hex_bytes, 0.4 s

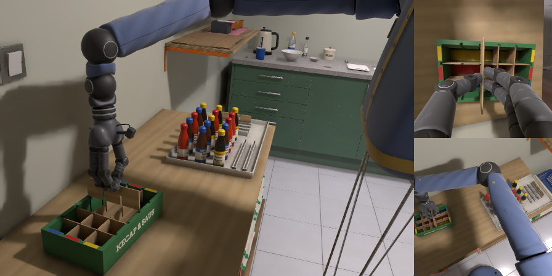R -220 520 872, 12 98 -16, -41 -10 -91, 0, tips 0 -11 176, 15 9 177, -15 9 178. Base. Camera 663, 3 39 92, 100 -7 0

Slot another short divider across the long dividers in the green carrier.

7DC7EC8CA7FA80E800FFD800800800800800800800800800800800800
